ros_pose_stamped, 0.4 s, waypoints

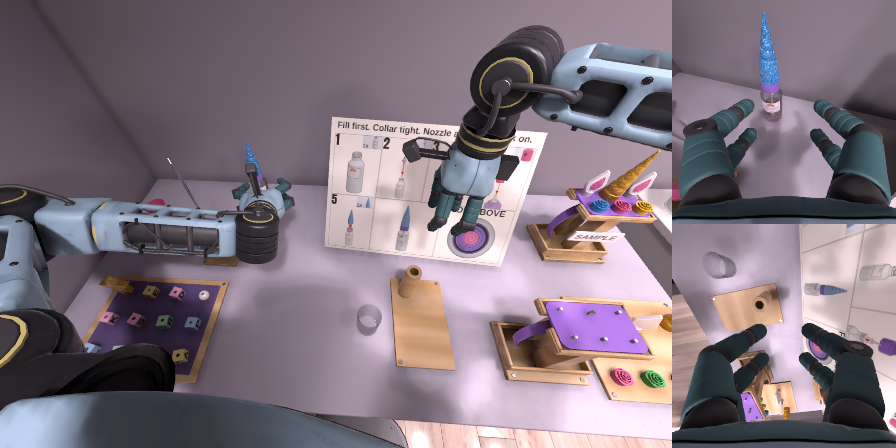R 447 -68 223, 0 0 -100, 100 6 0, 36, tips 18 -26 131, 19 26 131, -19 25 131, -19 -26 131. L 491 304 124, 79 43 -44, 49 -87 1, 61, tips 19 39 131, 19 -39 131, -19 -39 131, -19 39 131. Base. Head 17 52. Camera 125 23 558, 59 18 -79, 29 -96 0
right_pose: {position: {x: 0.4471, y: -0.0676, z: 0.2230}, orientation: {x: 0.687, y: 0.726, z: -0.002, w: 0.001}}
right_gripper: {position: 0.0355}
right_thumb: {thumb_x: 0.0182, thumb_y: -0.0255, thumb_z: 0.1311}
right_index: {index_x: 0.0186, index_y: 0.0262, index_z: 0.1313}
right_middle: {middle_x: -0.0186, middle_y: 0.0254, middle_z: 0.1306}
right_ring: {ring_x: -0.0186, ring_y: -0.0256, ring_z: 0.1308}
left_pose: {position: {x: 0.4915, y: 0.3045, z: 0.1244}, orientation: {x: -0.821, y: -0.217, z: -0.513, w: 0.127}}
left_gripper: {position: 0.0611}
left_thumb: {thumb_x: 0.0188, thumb_y: 0.0387, thumb_z: 0.1311}
left_index: {index_x: 0.0186, index_y: -0.0386, index_z: 0.1313}
left_middle: {middle_x: -0.0186, middle_y: -0.0392, middle_z: 0.1312}
left_ring: {ring_x: -0.0186, ring_y: 0.0389, ring_z: 0.1308}
base: {forward: 0.0000, left: 0.0000, turn_left: 0.000}
head: {pan: 0.295, tilt: 0.905}

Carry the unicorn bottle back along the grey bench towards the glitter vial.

right_pose: {position: {x: 0.4473, y: -0.0676, z: 0.2229}, orientation: {x: 0.687, y: 0.726, z: -0.001, w: 0.001}}
right_gripper: {position: 0.0353}
right_thumb: {thumb_x: 0.0182, thumb_y: -0.0262, thumb_z: 0.1307}
right_middle: {middle_x: -0.0186, middle_y: 0.0247, middle_z: 0.1306}
right_ring: {ring_x: -0.0186, ring_y: -0.0258, ring_z: 0.1309}
left_pose: {position: {x: 0.4909, y: 0.3023, z: 0.1251}, orientation: {x: -0.825, y: -0.210, z: -0.509, w: 0.126}}
left_index: {index_x: 0.0186, index_y: -0.0385, index_z: 0.1314}
left_middle: {middle_x: -0.0186, middle_y: -0.0391, middle_z: 0.1312}
left_ring: {ring_x: -0.0186, ring_y: 0.0385, ring_z: 0.1316}
base: {forward: 0.0000, left: -0.0001, turn_left: 0.000}
